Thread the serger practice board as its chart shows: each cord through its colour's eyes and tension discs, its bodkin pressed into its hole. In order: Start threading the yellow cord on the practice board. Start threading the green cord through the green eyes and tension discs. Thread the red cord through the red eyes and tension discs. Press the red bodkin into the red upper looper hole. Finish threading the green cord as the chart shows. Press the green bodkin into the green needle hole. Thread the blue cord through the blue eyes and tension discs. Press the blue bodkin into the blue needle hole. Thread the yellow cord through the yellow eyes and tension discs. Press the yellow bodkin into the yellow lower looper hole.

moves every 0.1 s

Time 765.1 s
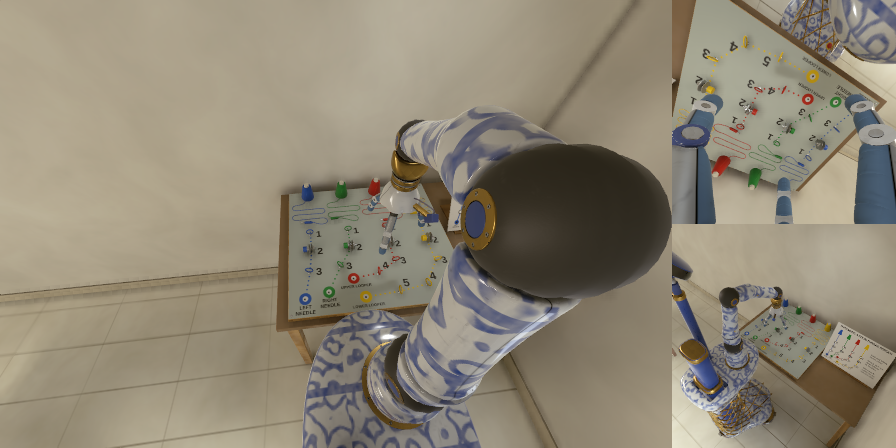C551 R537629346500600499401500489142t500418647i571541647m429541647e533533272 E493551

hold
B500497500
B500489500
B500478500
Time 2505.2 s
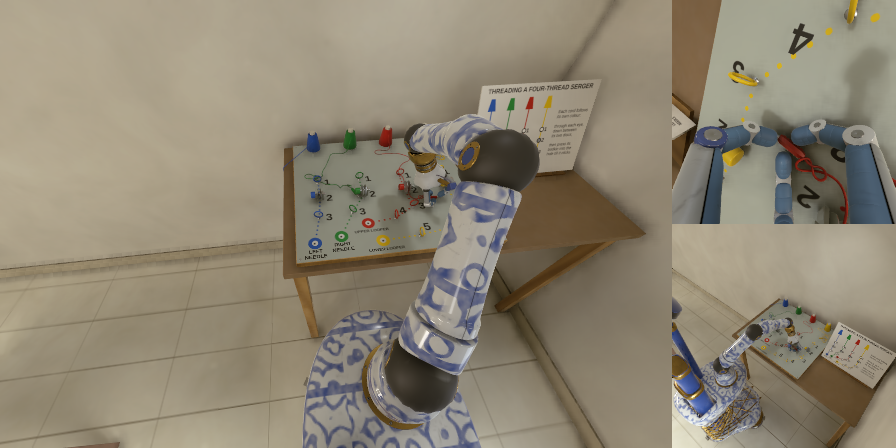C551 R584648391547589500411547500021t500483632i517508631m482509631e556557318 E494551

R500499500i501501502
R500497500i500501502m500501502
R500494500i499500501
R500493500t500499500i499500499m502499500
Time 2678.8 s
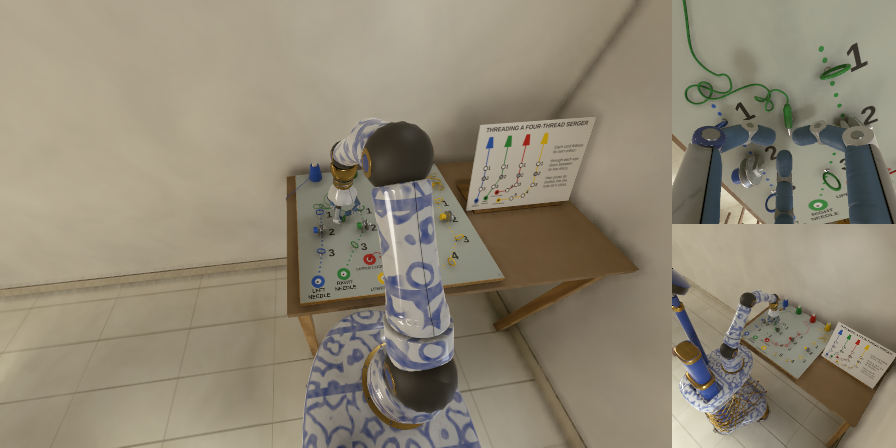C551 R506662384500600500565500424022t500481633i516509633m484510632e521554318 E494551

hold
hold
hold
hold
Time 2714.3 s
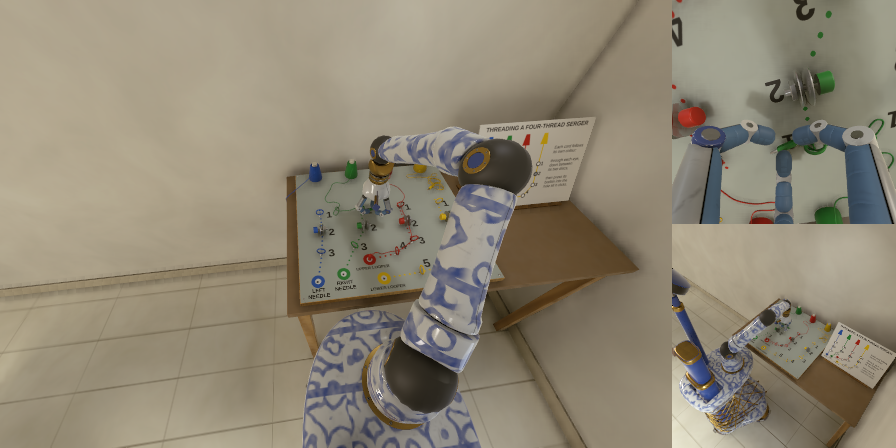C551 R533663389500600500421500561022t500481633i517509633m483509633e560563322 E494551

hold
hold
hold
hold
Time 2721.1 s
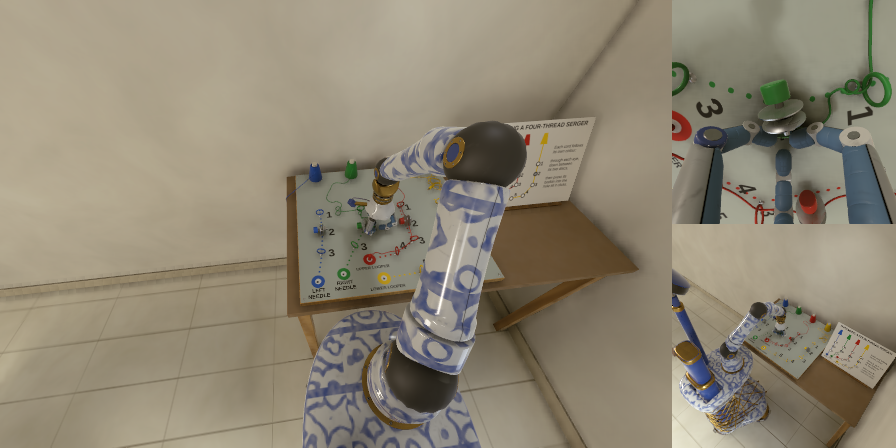C551 R535669375500600501561499579017t500483632i513508631m485508632e549553316 E494551

Ri503501503
R500502500
Ri504502504
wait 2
Ri505502505
Ri505503505
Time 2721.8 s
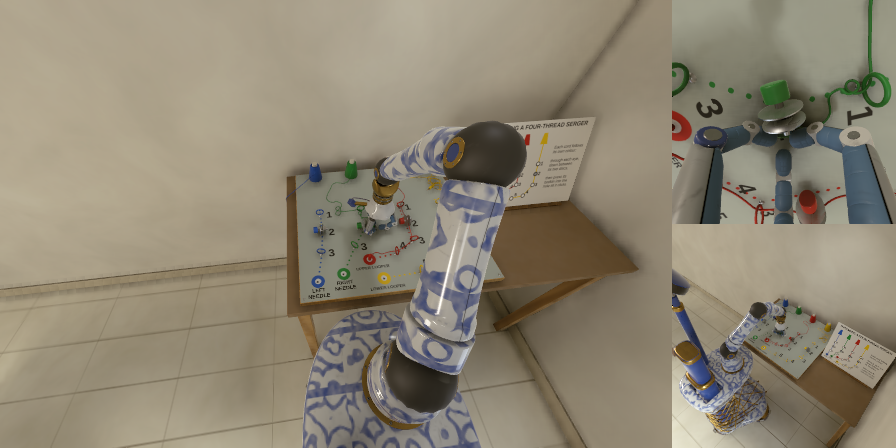C551 R535669376500600501561499579017t500483632i513508631m485508632e549553316 E494551

Ri506503505
Ri506503505
R500502500i506503506
hold
R500501500i507504506
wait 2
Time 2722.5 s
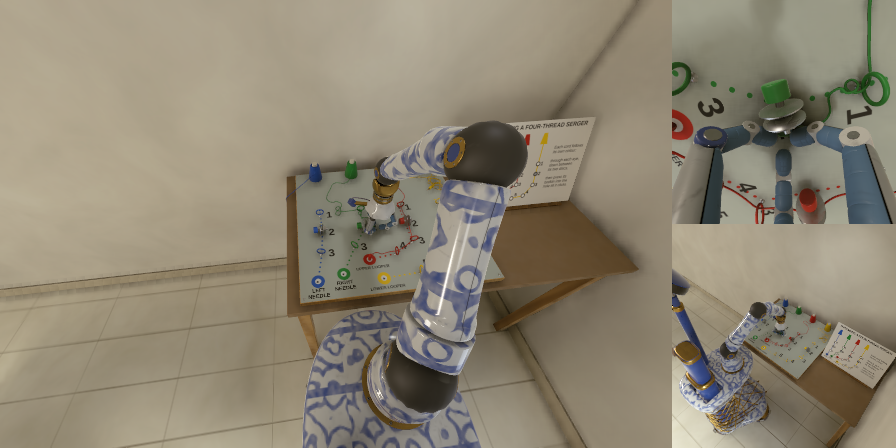C551 R535669375500600501561499579018t500483632i514508632m485508632e549553316 E494551

Ri507504505
R500501500
hold
R500501501
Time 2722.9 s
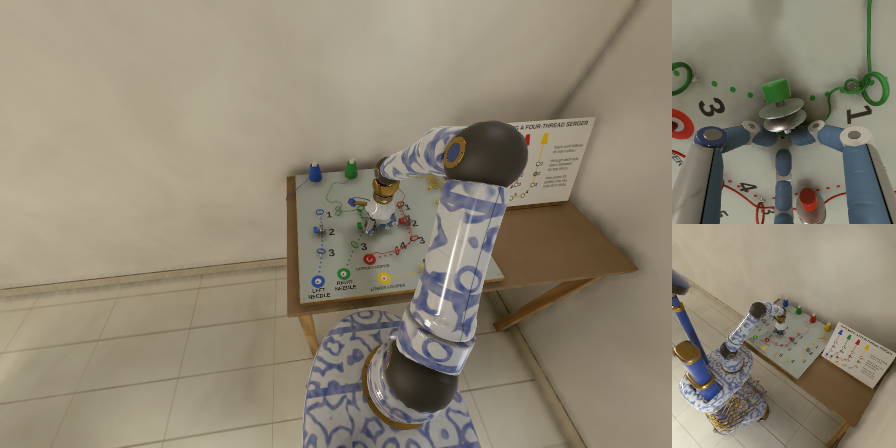C551 R535669375500600501561499579018t500483632i515508633m485508632e549552316 E494551

R500501501i506504504
hold
R500501500
Ri504503503
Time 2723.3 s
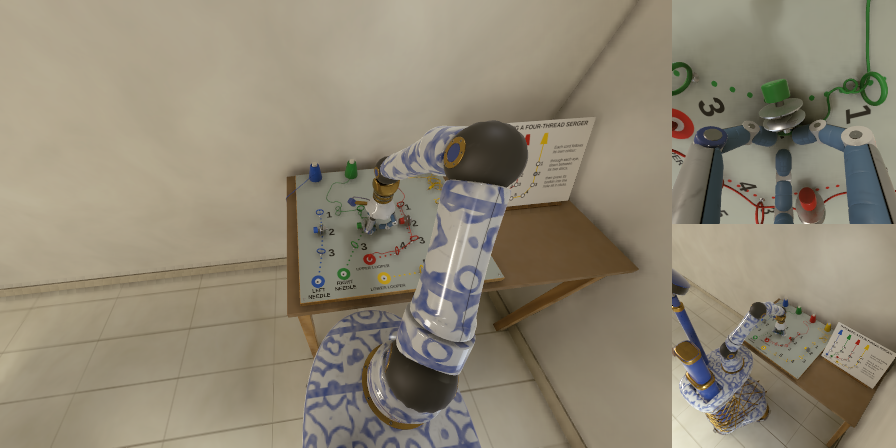C551 R535668375500600501561500579020t500483632i517509634m485508632e549552316 E494551

R500500500
hold
Ri502502502
R500500500
Ri501501501
R500500500i500501500
Ri499500500
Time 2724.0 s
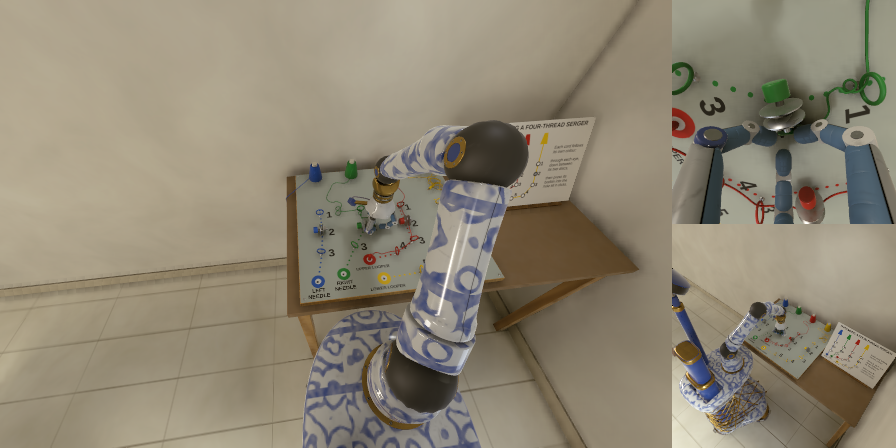C551 R535668375500600501561500579021t500483632i517511635m485508632e549552315 E494551

R500499500i499499499
Ri499499499
R500499500i498498498
R500499500
hold
R500499500
R500499500
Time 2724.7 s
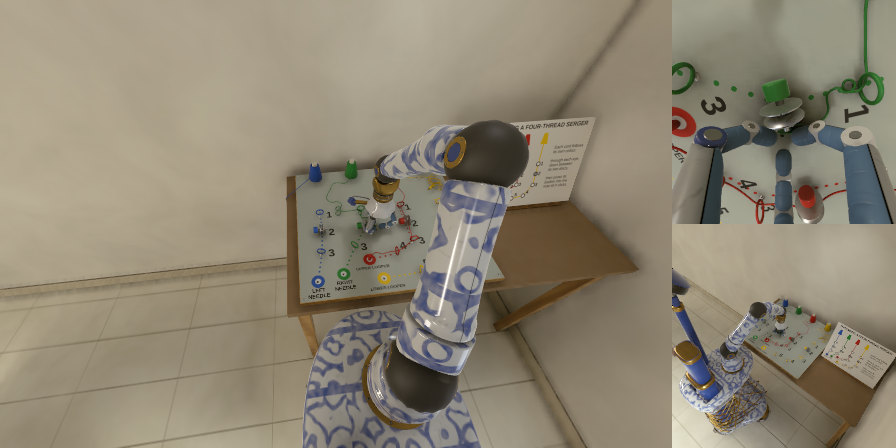C551 R535668375500600500561500579019t500483632i515509633m485508632e549552315 E494551

R500499500
hold
R500499500t500498500i501501500m498501501
R500496500
R500493500
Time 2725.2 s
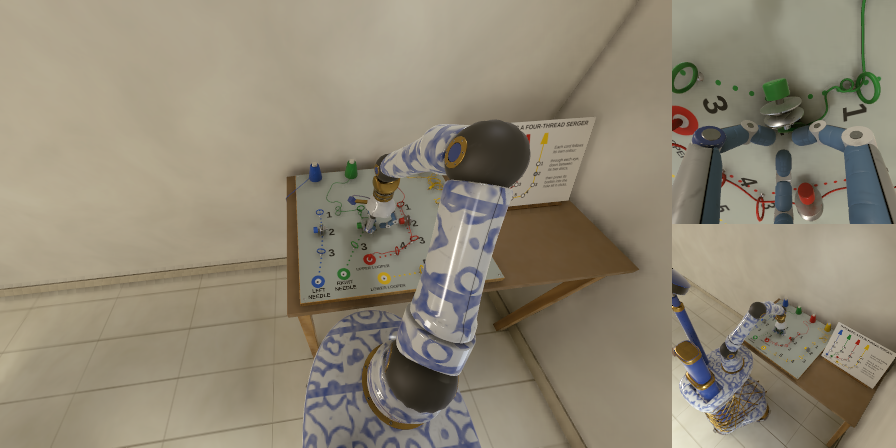C551 R535666375500600500561500579021t500481632i516509633m484509633e549552315 E494551

R500492500
R500493500
R500493500
R500493500
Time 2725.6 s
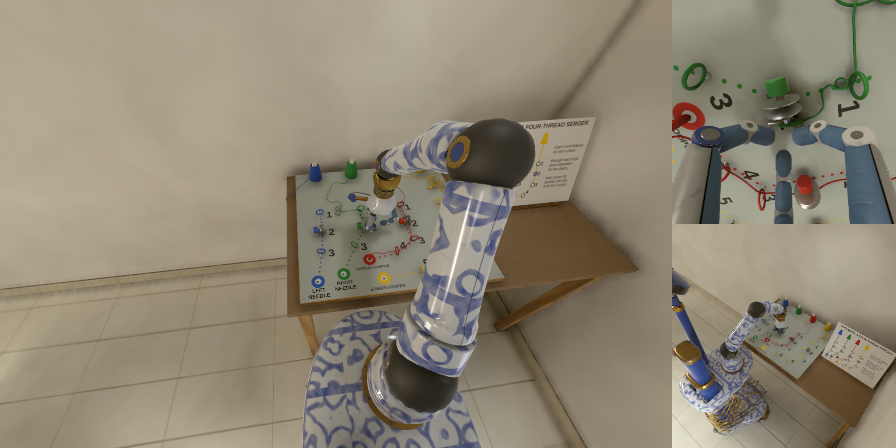C551 R535663375500600500561500579022t500481632i516510633m483509633e548550313 E494551

R500495500
hold
hold
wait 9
R501497503495496501500t500501500i499499500m501500500
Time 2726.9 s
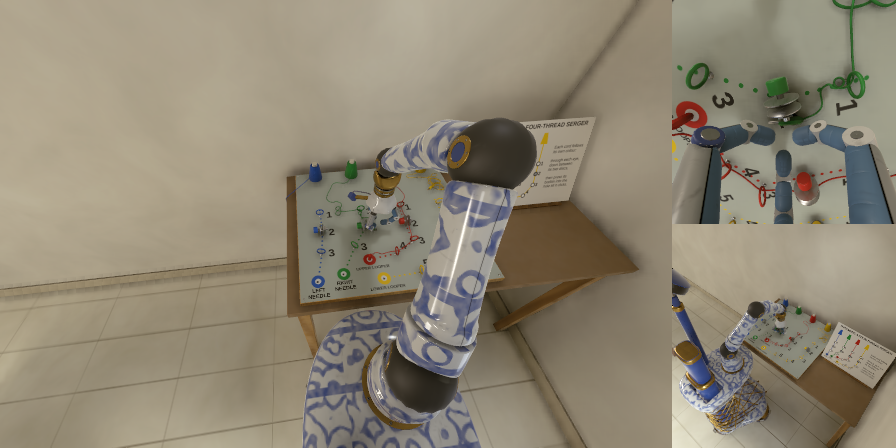C551 R535662375500600500561500579022t500481632i516510633m483509633e548550312 E494551

R501495506489491503500
R502497508487489504500
R502499508487488504500
R502501508487488505500
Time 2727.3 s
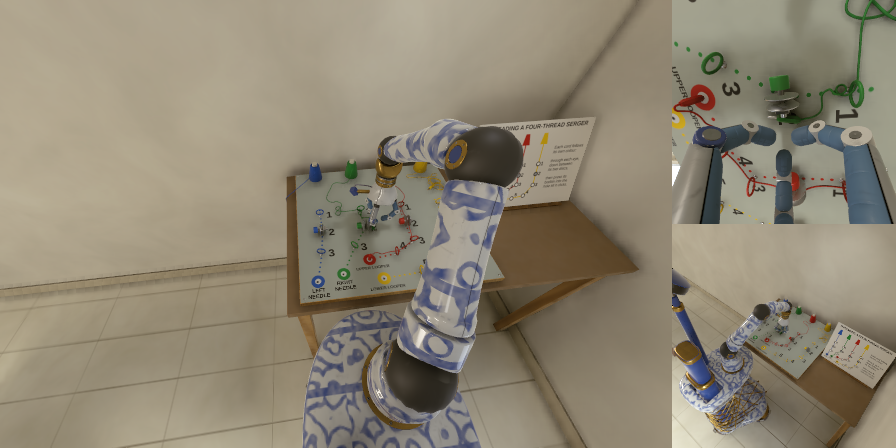C551 R535661378496598483548517586020t500482632i515509633m484509633e552558320 E494551

R501502508487489506500
R501502508487489506500
R501502508487489507500
R502503508487489507500
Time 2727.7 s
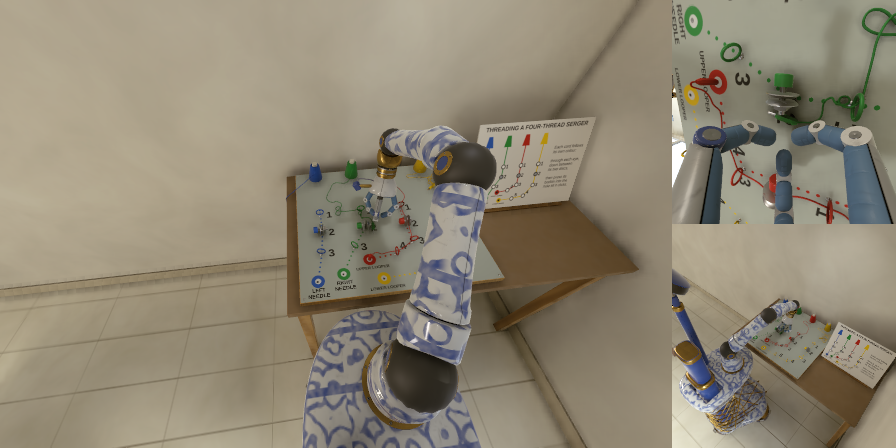C551 R536661381491592463530538587020t500482632i515509633m484509633e554571331 E494551

R502504507488490507500
R501503504492494505500
hold
hold
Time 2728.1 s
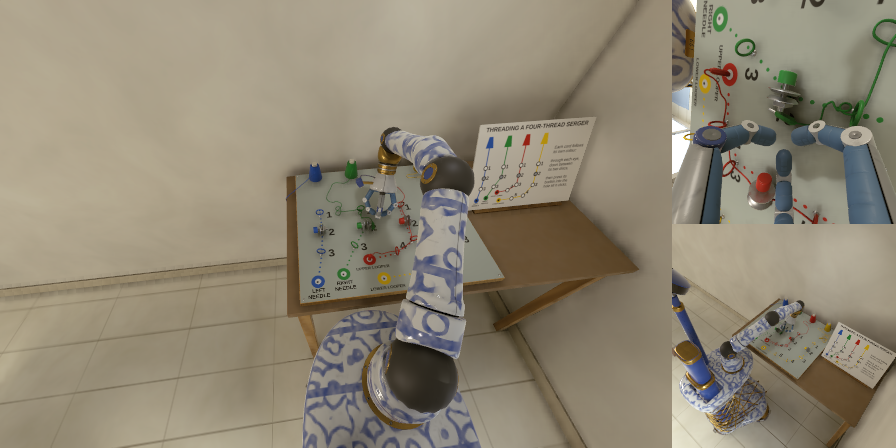C551 R536662383488586451518550584020t500482632i515509633m484509633e553582337 E494551

hold
hold
R499501495500499499500
R497503491
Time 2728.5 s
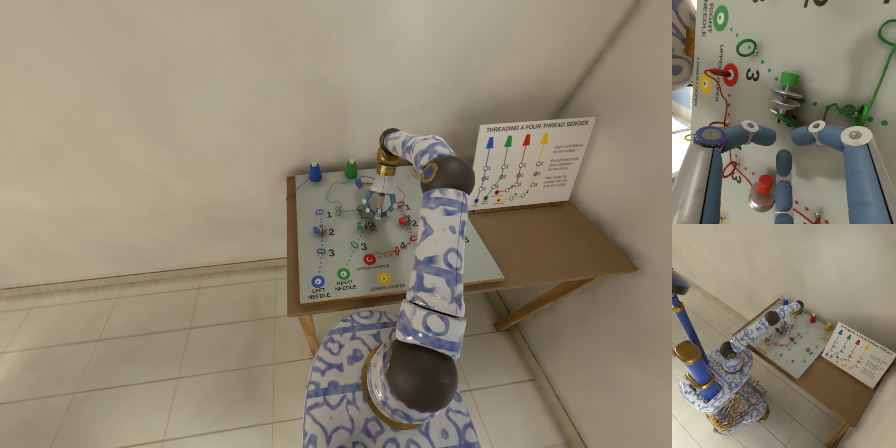C551 R536662381490586451518550585020t500482632i515509633m484509633e553581337 E494551

R497504490500499500500
R497505490
R496508493500499500500
R496509496
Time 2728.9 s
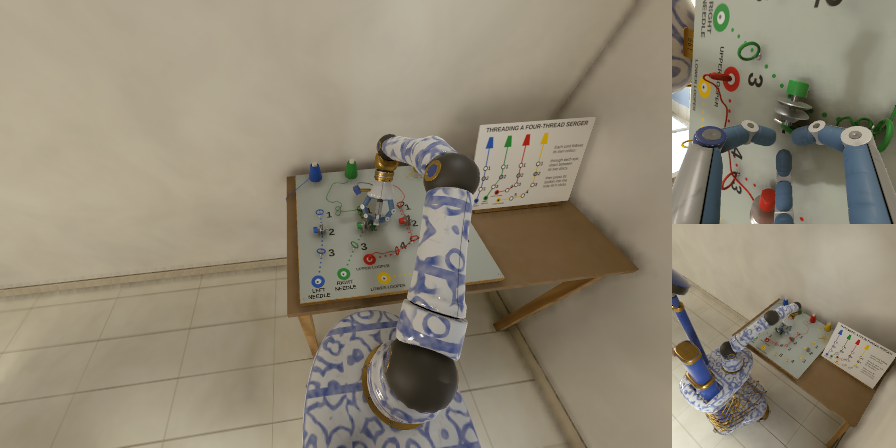C551 R534665378490586451517550585020t500482632i515509633m484509633e554579335 E494551

R497510499
R498509500
R499507500
R499505500
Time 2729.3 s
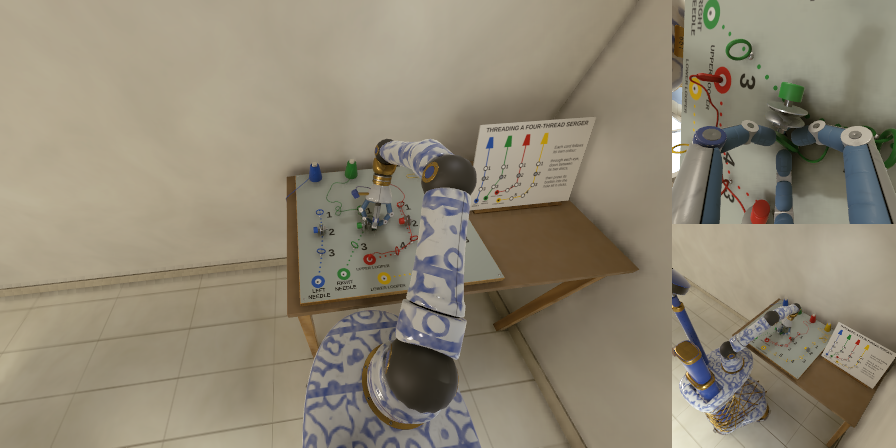C551 R534669378490586451517550585020t500482632i515509633m484509633e553580336 E494551

hold
hold
hold
hold
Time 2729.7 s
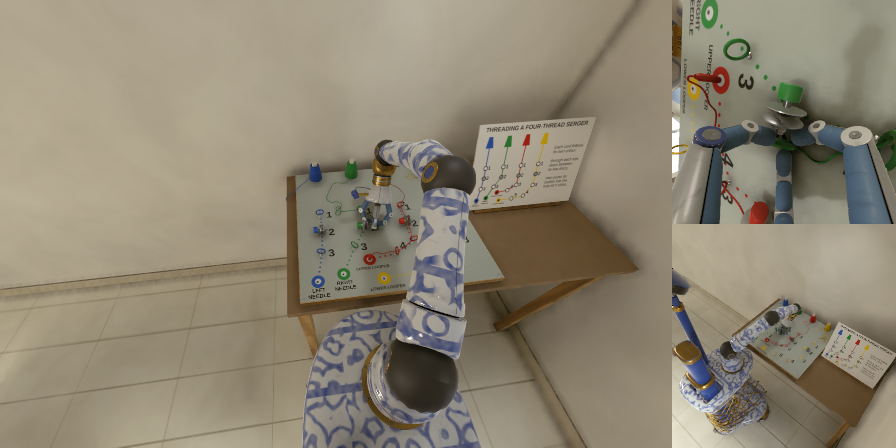C551 R533669378490586451517550585020t500482632i515509633m484509633e553580336 E494551

R500500500
R500501500
hold
hold
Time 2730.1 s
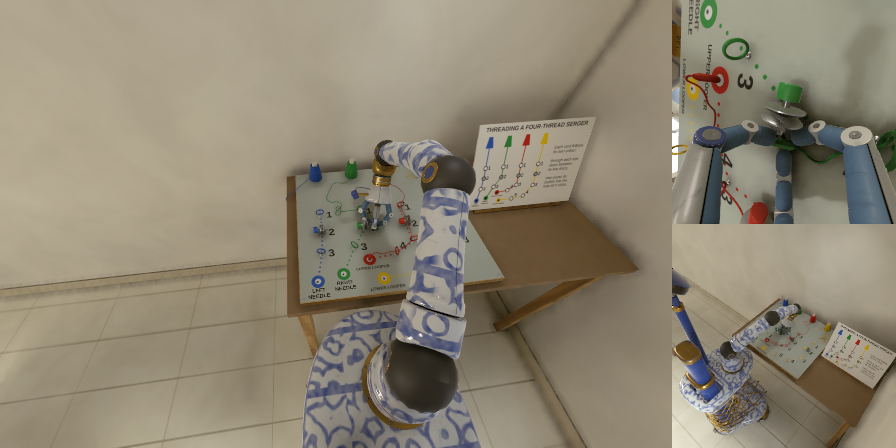C551 R533670378490587451517550585020t500482632i515508633m484509632e553581337 E494551

hold
hold
R500501500
hold
hold
Ri500501500
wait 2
R501500499i501501500
R501499499
R501498499i501501500m500501501
R502497500m500501500e505500498
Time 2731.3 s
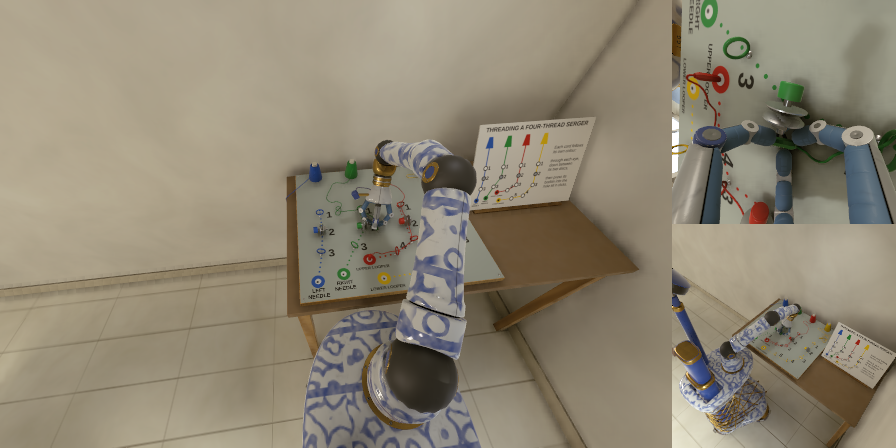C551 R534669377490587451517550585020t500482632i516509633m485509633e553580336 E494551

R502498499
R502500499i499500500
R502500499
R502500498m500499500
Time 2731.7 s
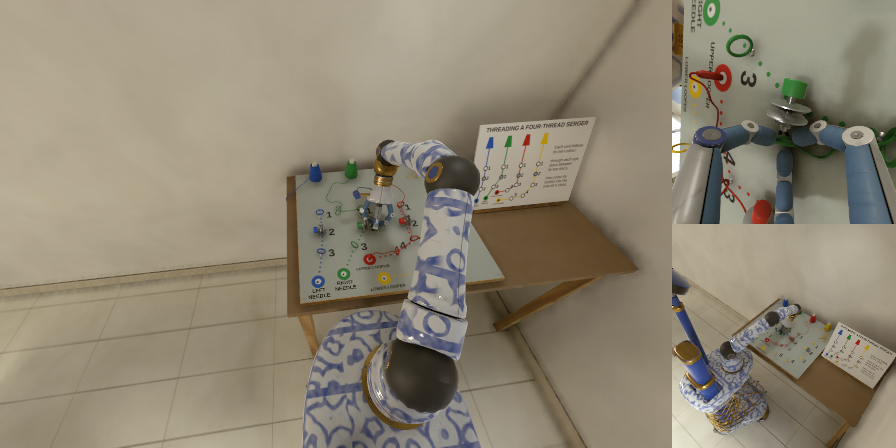C551 R535669377490586451517550585021t500482632i516509633m485510633e555580336 E494551

R502499498
R503499498
R503500498
hold
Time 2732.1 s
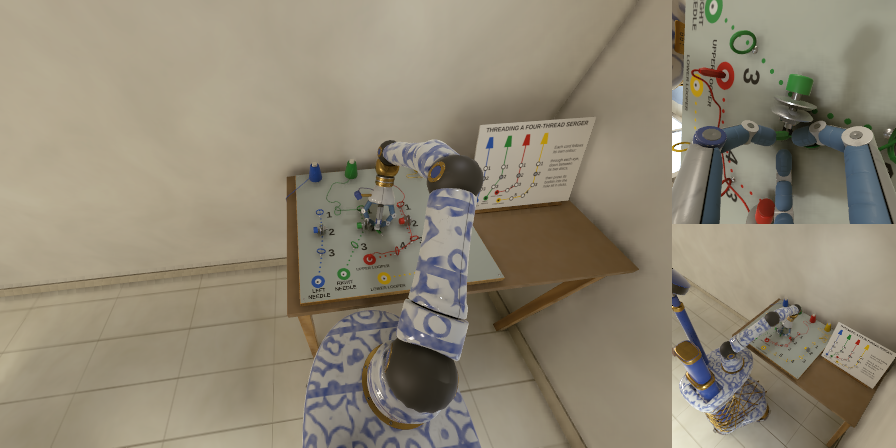C551 R536669376490587451517550585020t500482632i515509633m485509632e556579335 E494551

R501500499
hold
hold
hold
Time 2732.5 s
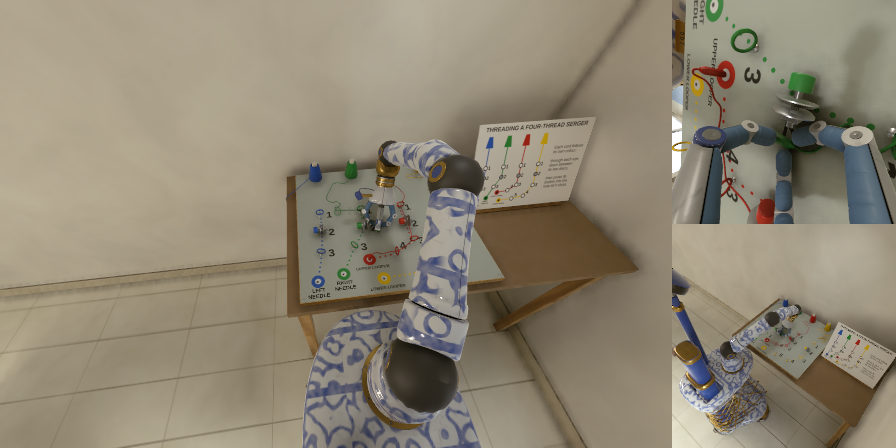C551 R536669376490586451517550585020t500482632i515509633m485509632e556579335 E494551

hold
hold
hold
hold
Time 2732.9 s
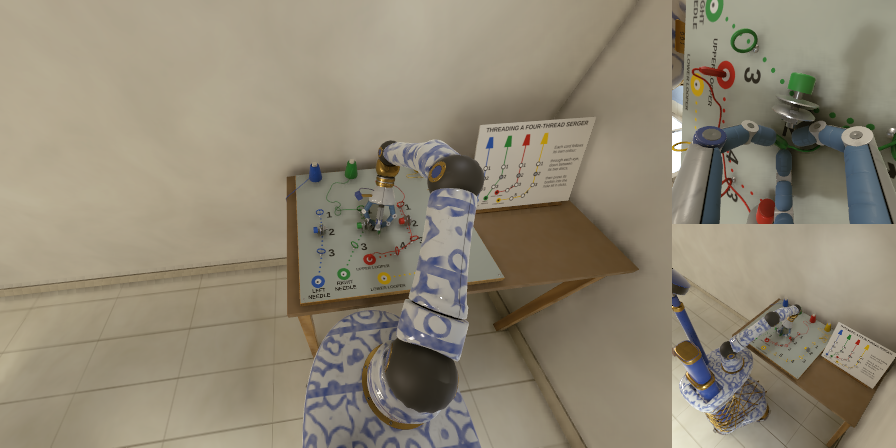C551 R536669376490586451517550585020t500482632i515509633m485509632e556579335 E494551

hold
hold
hold
hold
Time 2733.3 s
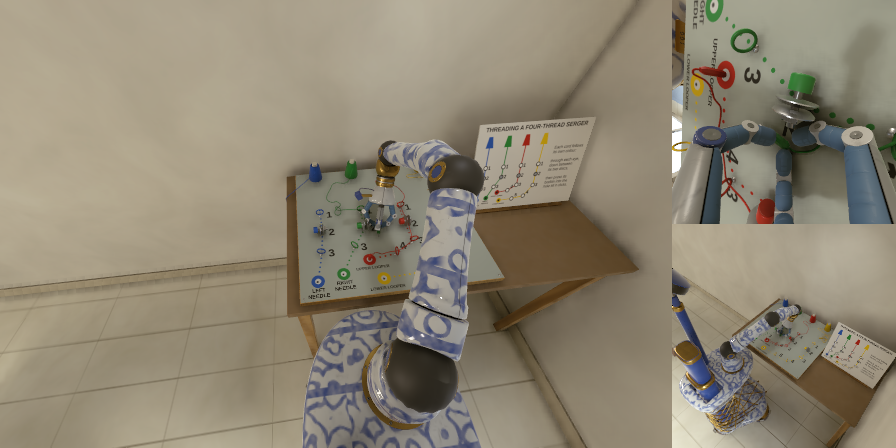C551 R536669376490586451517550585020t500482632i515509633m485509632e556579335 E494551

R501495500
R502489500
R504484500
R505482500501499500500
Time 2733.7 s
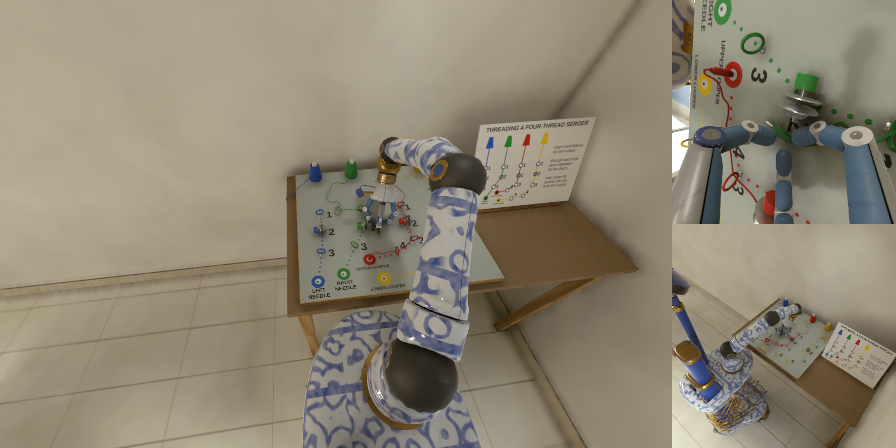C551 R537665376490587451517550585020t500482632i515509633m485509632e556577334 E494551

R504482499506498500500
R503483498511496499500
R502484498515495498500
R500485499516495498500
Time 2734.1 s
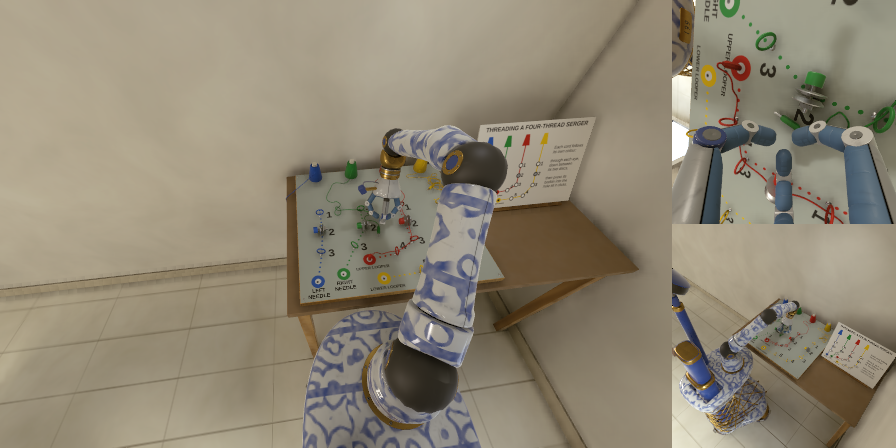C551 R538658376494593464513537592020t500482632i515509633m485509632e556566326 E494551

R500484498516495498500
R500486498514495498500
R499491499509497499500
hold
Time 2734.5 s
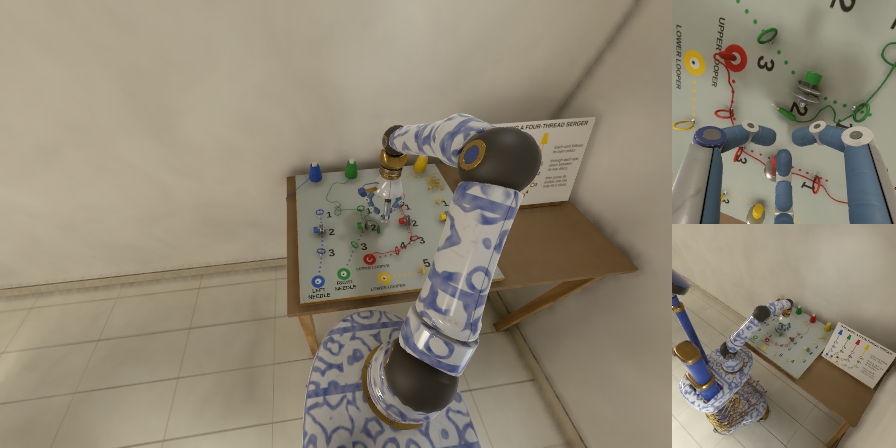C551 R538653376499598483507517598020t500482632i515509633m485509632e555555316 E494551

R501500501500500500500
hold
hold
R500499502 B499500500
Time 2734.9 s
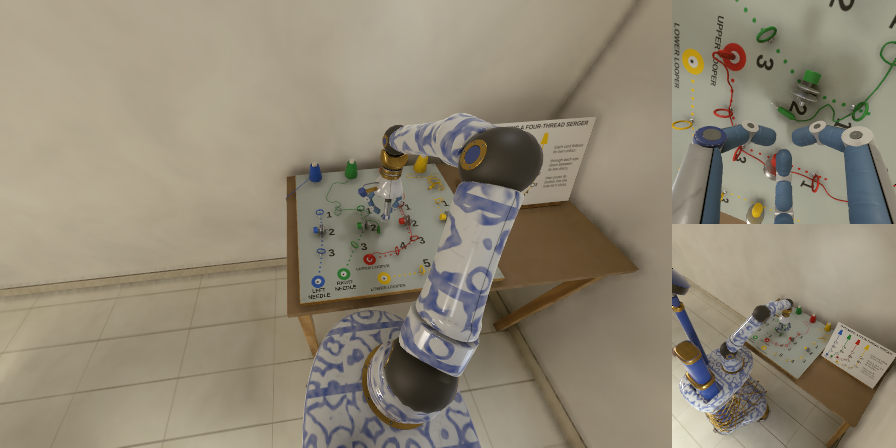C551 R539653376499598483507517598020t500482632i515509633m485509632e555555316 E494551

R499499504 B497500500
R499500506 B494500500
R499500508 B492500500
R499500510 B490500500
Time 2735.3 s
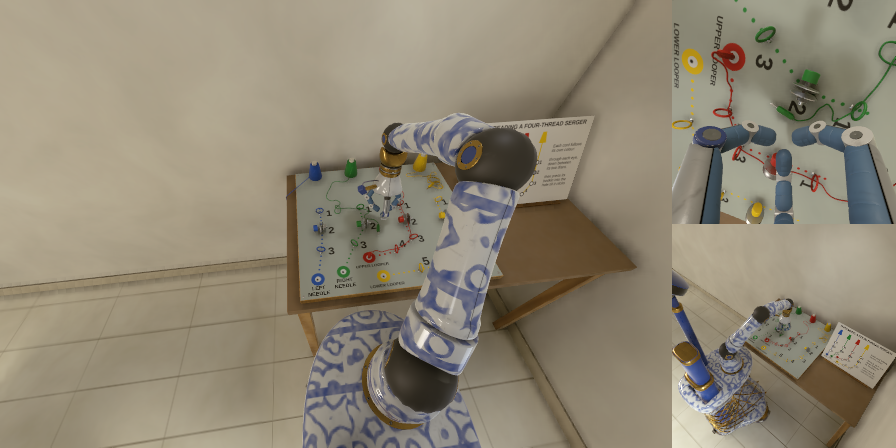C551 R538653379498598483507518598020t500482632i515509633m485509632e555556318 E494551

R498500512 B488500500
R498500513 B486500500
R498500514 B485500500
R498500515 B485500500
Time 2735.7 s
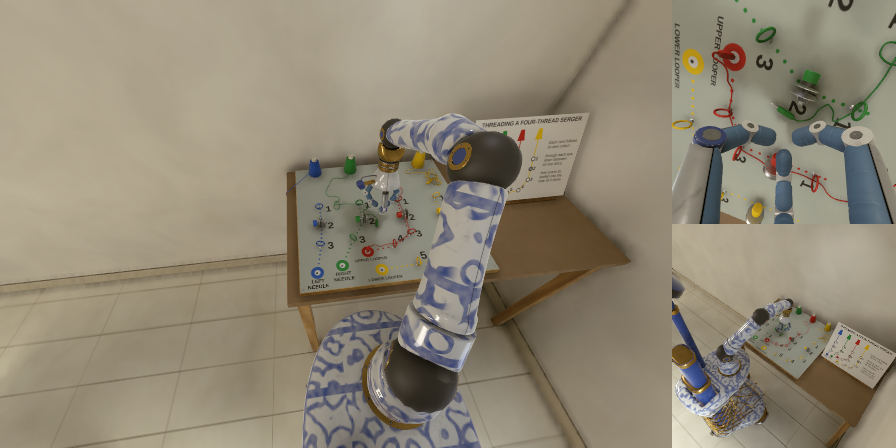C551 R537653385498598482507518598020t500482632i515509633m485509632e554560322 E494551

R498500515 B485500500
R498500514 B485500499
R498500513 B486500499
R499500512 B487500500
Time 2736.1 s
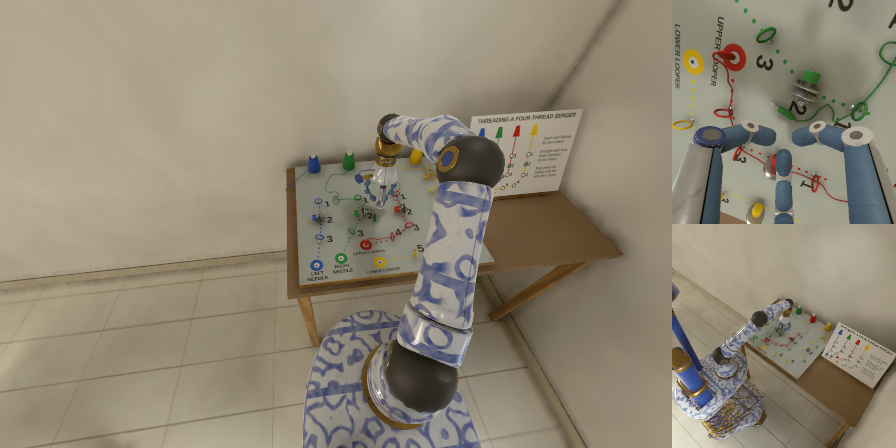C551 R537653391498598482507518598020t500482632i515509633m485509632e553565327 E494551

R499500512 B489499500
R499500509 B490499500
R500500507 B492500500
R499499504 B495500500
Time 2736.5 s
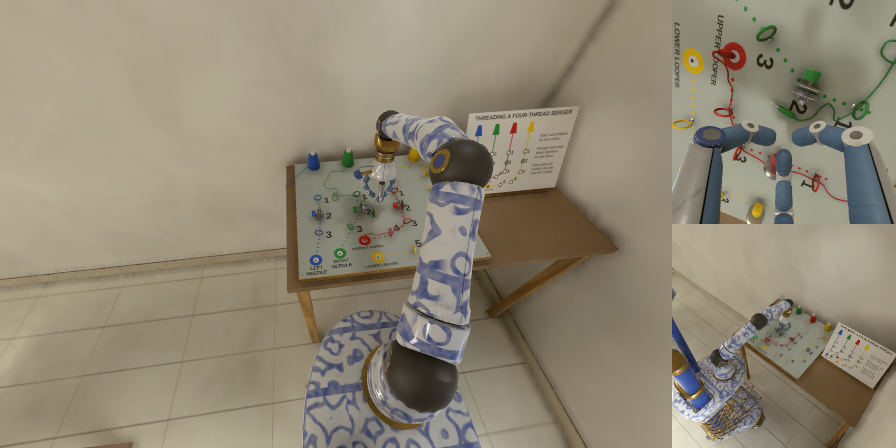C551 R536653395498598482507518598020t500482632i515509633m485509632e551568330 E494551

R499500503
hold
hold
hold
hold
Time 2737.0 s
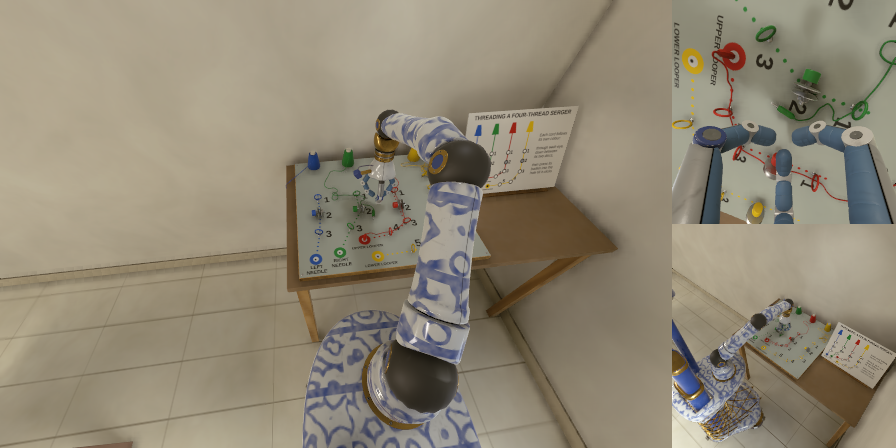C551 R536653396499598483507517598020t500482632i515509633m485509632e551568330 E494551

R500499500
Re500503499
Re499506498
Re499509497
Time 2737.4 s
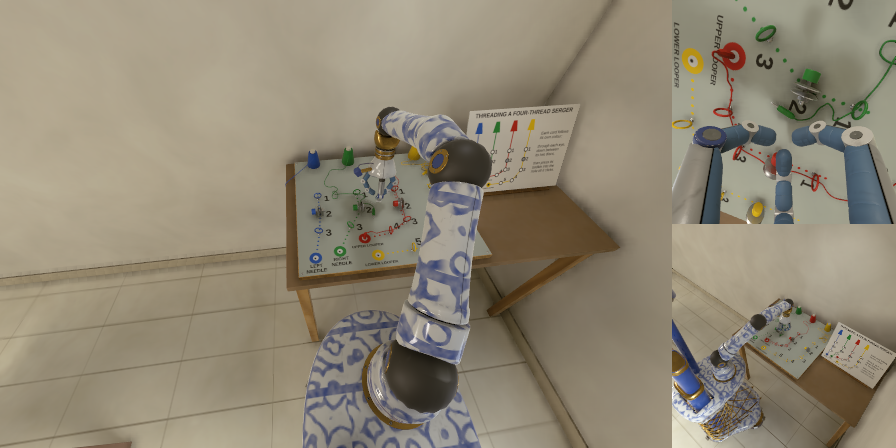C551 R536650396499598483507517598020t500482632i515509633m485509632e551567329 E494551

Re498511497
Re498513497
Re498514497
Re498515497
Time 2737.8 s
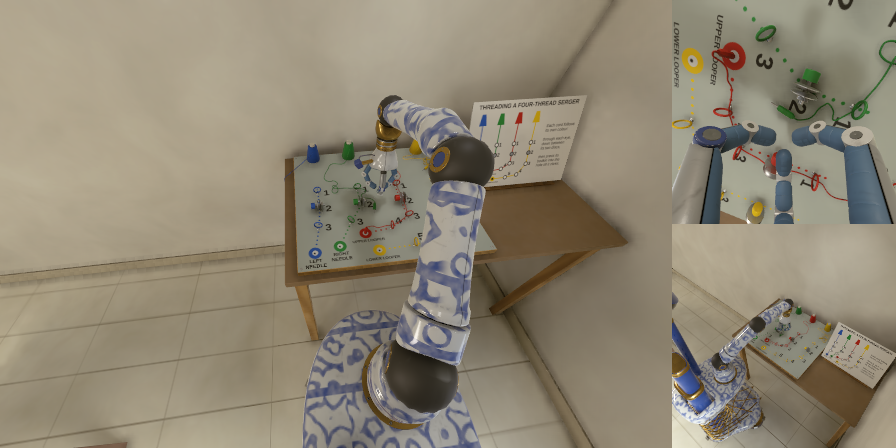C551 R536642396499599483507517598020t500482632i515509633m485509632e550565328 E494551

Re498515498
Re498513498
Re499510499
R500501500e499507499
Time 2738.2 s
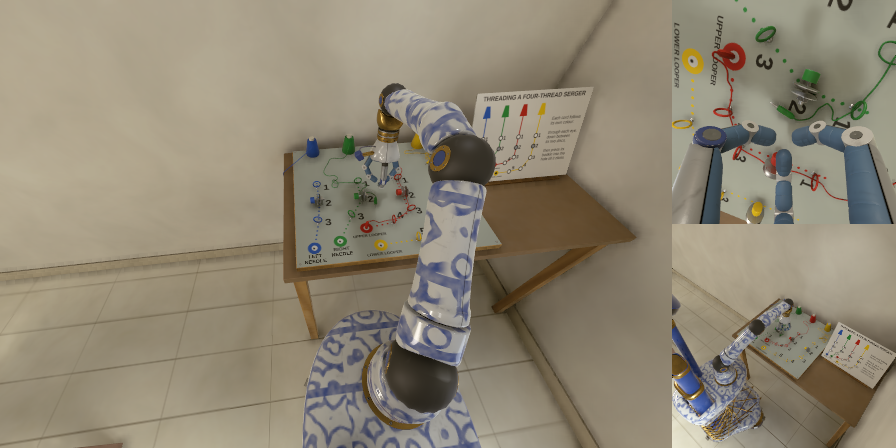C551 R536636396499599483507517598020t500482632i515509633m485509632e550564327 E494551

Re499504500
hold
hold
R501500500500499500500
R501499499502493501500
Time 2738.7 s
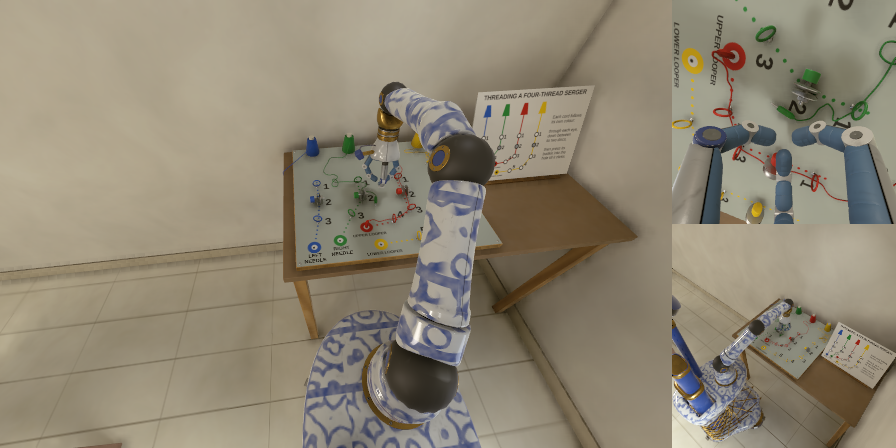C551 R536635396499598483507517598020t500482632i515509633m485509632e549564327 E494551

R500497499504486502500
R500498499504482502500
R500499499504482502500i501500500m499501500
R500500499505483502500
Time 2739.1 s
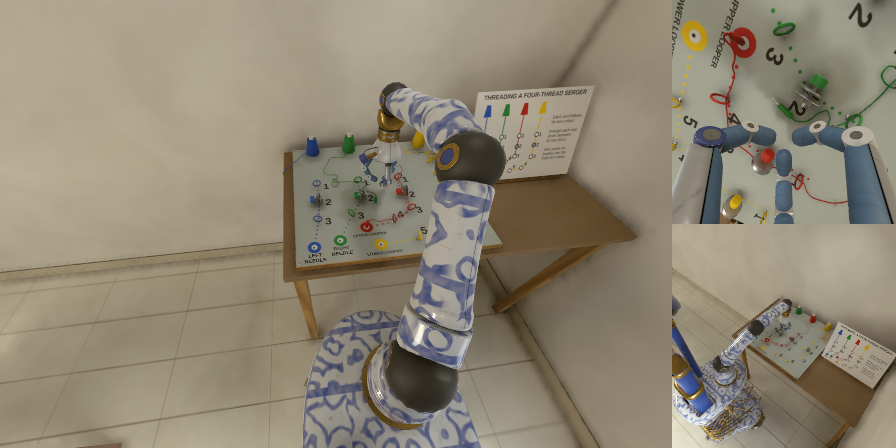C551 R536635395499599488482512598020t500482632i515509633m485509632e551561324 E494551

R500500499505482502500
R501500499504482501500
R500500499504482501500
R500500499505482500500
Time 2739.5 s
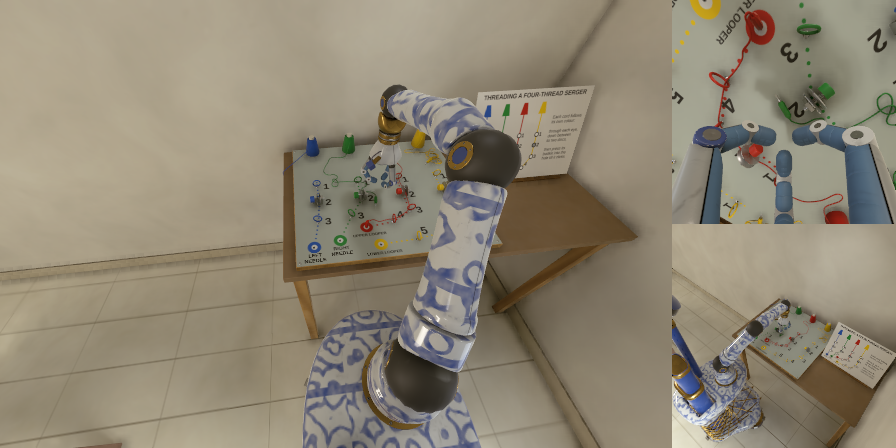C551 R536635395499600495456505590021t500482632i516509633m484510633e553558321 E494551

R500501499505483500500
R500501499504483500500
R500501499504482500500
R500500499504482499500e508497493
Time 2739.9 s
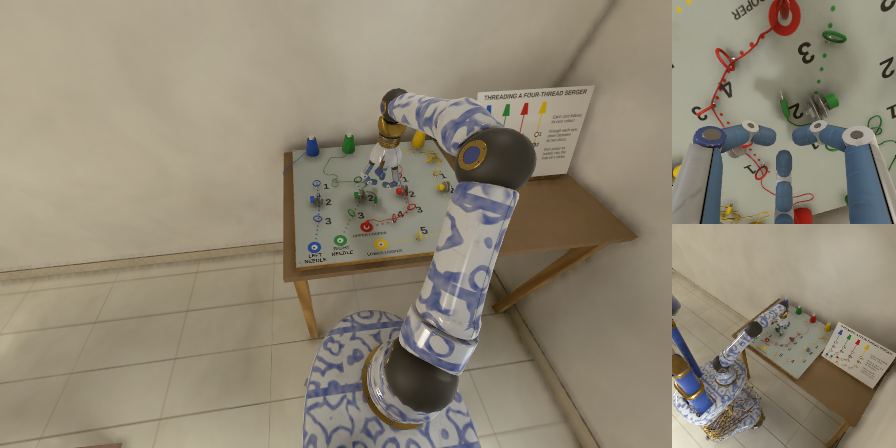C551 R536636395500600501434499575021t500482632i516509633m484510633e555556317 E494551

R501500499504483499500
R501501499504483499500
R500501499504482499500
R500501499504482498500
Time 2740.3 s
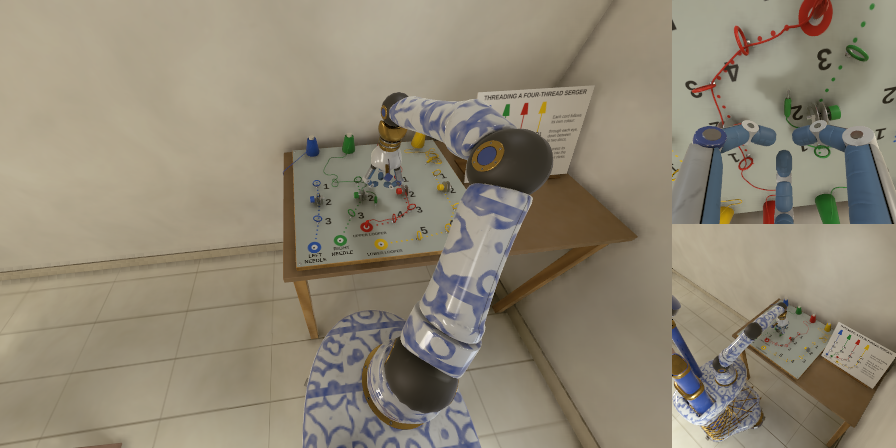C551 R537636395501600507416497554021t500482632i516509633m484510633e558555315 E494551

R500502499505482498500
R500501499505483498500
R501501499504483497500
R500501499504482497500
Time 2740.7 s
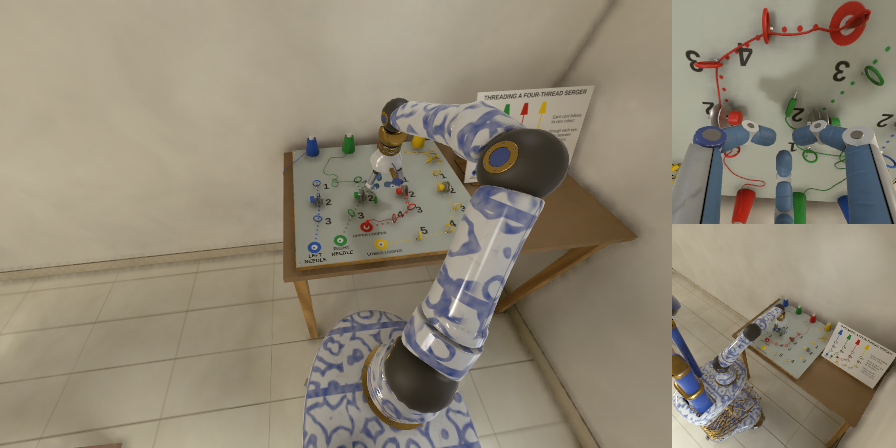C551 R537637395501599514404497529021t500482632i516509633m484510633e560553311 E494551

R500502499504482497500
R501501499504483497500
R500501499504483496500
R500501499504483496500
